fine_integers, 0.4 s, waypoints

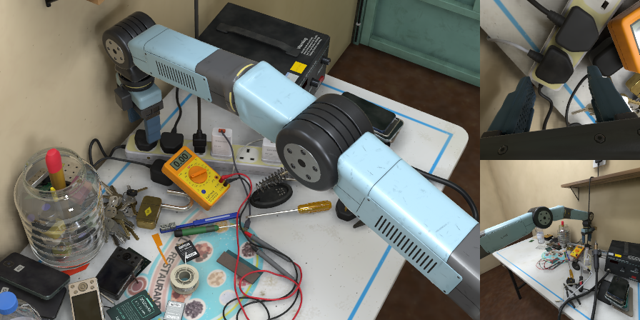R 648 -781 92, -3 -1 -100, -34 94 1, 61. Camera 784 349 1252, -19 -64 -75, -96 26 2
64801,-78131,9185,5368,-30605,4,6115

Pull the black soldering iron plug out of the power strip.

65235,-78851,4713,5362,-30600,28,6115
